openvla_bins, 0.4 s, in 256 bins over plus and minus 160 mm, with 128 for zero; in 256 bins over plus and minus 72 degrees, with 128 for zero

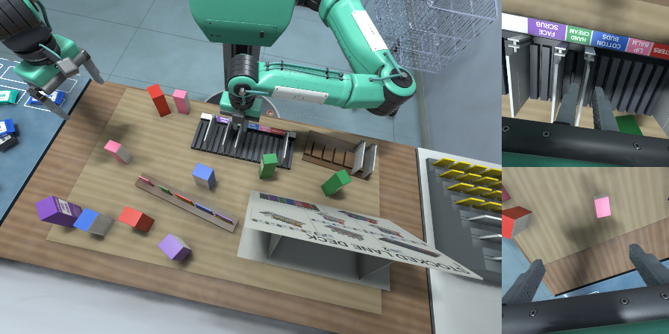R -404 -169 558, -7 38 92, -41 83 -38, 110. L -32 -128 729, -7 39 92, 98 21 -2, 19. Base. Camera 728, 7 -39 -92

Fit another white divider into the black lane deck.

128 128 128 128 128 128 255 177 135 126 128 128 129 45 128 128 128
